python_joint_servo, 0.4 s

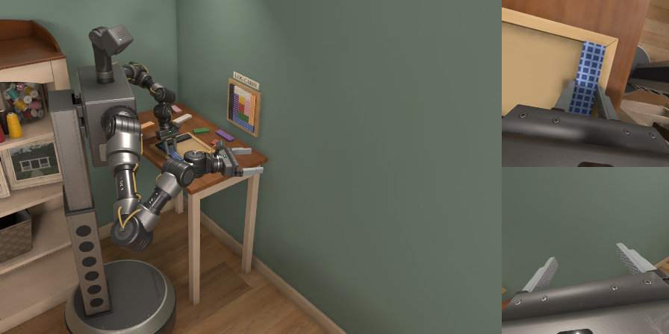R joints -20 60 49 143 -44 -37 -83, 469 -485 422, 100 -5 -7, -5 -100 -3, 110. L joints 54 61 -83 128 -60 -25 -106, 352 275 36, 10 -29 -95, -94 -33 0, 38. Torso joints 845. Base. Camera -68 -1647 1224, 35 76 -54, 93 -37 7
right.servo_j([-0.346, 1.042, 0.855, 2.495, -0.768, -0.643, -1.456])
right.gripper.move(0.110)
left.servo_j([0.935, 1.066, -1.451, 2.236, -1.050, -0.444, -1.855])
left.gripper.move(0.038)
torso.move(0.845)
base.move(0.000, 0.000, 0.000)

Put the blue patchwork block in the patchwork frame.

right.servo_j([-0.346, 1.043, 0.855, 2.494, -0.768, -0.643, -1.456])
left.servo_j([0.920, 1.067, -1.453, 2.234, -1.034, -0.452, -1.868])
left.gripper.move(0.050)
